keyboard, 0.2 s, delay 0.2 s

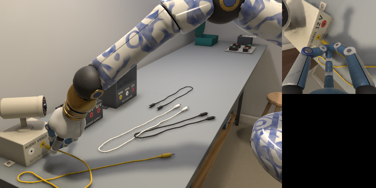R -229 403 645, -48 83 30, 70 56 -43, 0, tips 0 -5 145, 7 3 146, -6 3 146. Base. Camera 455, 0 36 93, 100 -1 0

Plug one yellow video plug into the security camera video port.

> a4 w2 z23
